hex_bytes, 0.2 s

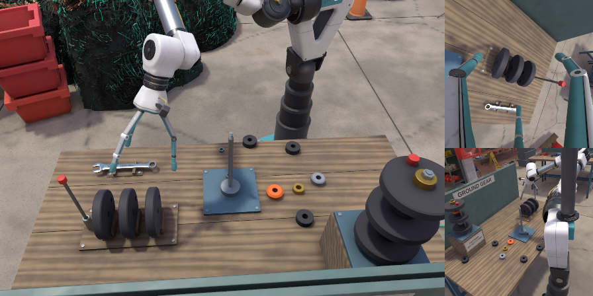R -232 682 601, -29 86 -41, -96 -28 8, 175, tips 0 -96 200, 83 48 200, -83 48 200. Base. Camera 971, -1 73 68, 100 1 0

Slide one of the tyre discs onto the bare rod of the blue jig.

7F47FD8008008008000008008268007DA7E87FF8257E87FF800800800
